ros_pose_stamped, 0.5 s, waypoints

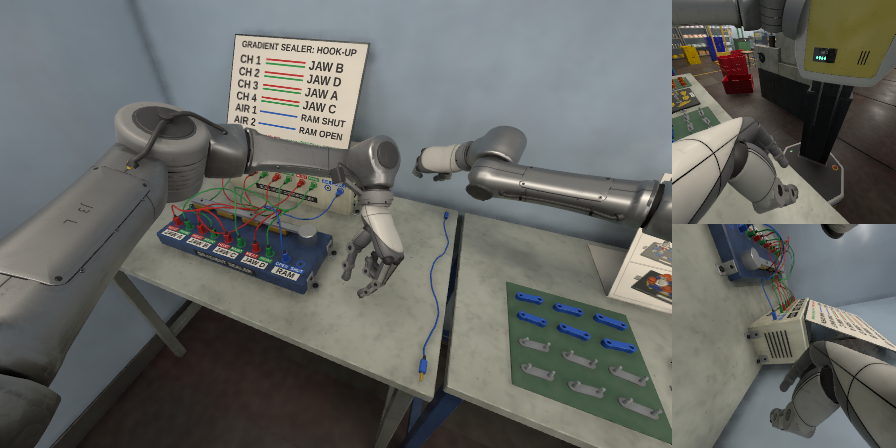R 810 -260 169, 64 -18 -75, 33 94 6, 15, tips 15 29 134, 17 72 136, 7 47 80, -11 43 71. L 459 -38 157, -27 47 -84, 76 64 11, 15, tips 15 -29 134, 17 -72 136, 7 -47 80, -11 -43 71. Base. Head 0 41. Camera 141 -2 586, 75 0 -66, 0 -100 0
right_pose: {position: {x: 0.8099, y: -0.2603, z: 0.1693}, orientation: {x: 0.170, y: 0.919, z: -0.031, w: 0.354}}
right_gripper: {position: 0.0147}
right_thumb: {thumb_x: 0.0150, thumb_y: 0.0287, thumb_z: 0.1341}
right_index: {index_x: 0.0165, index_y: 0.0724, index_z: 0.1358}
right_middle: {middle_x: 0.0072, middle_y: 0.0468, middle_z: 0.0796}
right_ring: {ring_x: -0.0108, ring_y: 0.0432, ring_z: 0.0709}
left_pose: {position: {x: 0.4592, y: -0.0383, z: 0.1572}, orientation: {x: -0.392, y: -0.876, z: -0.164, w: 0.227}}
left_gripper: {position: 0.0147}
left_thumb: {thumb_x: 0.0149, thumb_y: -0.0286, thumb_z: 0.1344}
left_index: {index_x: 0.0167, index_y: -0.0723, index_z: 0.1357}
left_middle: {middle_x: 0.0067, middle_y: -0.0467, middle_z: 0.0800}
left_ring: {ring_x: -0.0105, ring_y: -0.0433, ring_z: 0.0713}
base: {forward: 0.0000, left: 0.0000, turn_left: 0.000}
head: {pan: -0.001, tilt: 0.721}

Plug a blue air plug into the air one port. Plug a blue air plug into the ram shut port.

right_pose: {position: {x: 0.8238, y: -0.3553, z: 0.0713}, orientation: {x: 0.183, y: 0.922, z: -0.065, w: 0.336}}
right_gripper: {position: 0.0151}
right_thumb: {thumb_x: 0.0146, thumb_y: 0.0280, thumb_z: 0.1332}
right_index: {index_x: 0.0165, index_y: 0.0721, index_z: 0.1358}
right_middle: {middle_x: 0.0071, middle_y: 0.0472, middle_z: 0.0794}
right_ring: {ring_x: -0.0108, ring_y: 0.0434, ring_z: 0.0707}
left_pose: {position: {x: 0.3941, y: -0.1781, z: 0.0697}, orientation: {x: -0.186, y: -0.928, z: -0.077, w: 0.313}}
left_gripper: {position: 0.0149}
left_thumb: {thumb_x: 0.0148, thumb_y: -0.0287, thumb_z: 0.1344}
left_index: {index_x: 0.0165, index_y: -0.0720, index_z: 0.1357}
left_middle: {middle_x: 0.0071, middle_y: -0.0472, middle_z: 0.0796}
left_ring: {ring_x: -0.0105, ring_y: -0.0436, ring_z: 0.0706}
base: {forward: -0.0001, left: 0.0000, turn_left: 0.000}
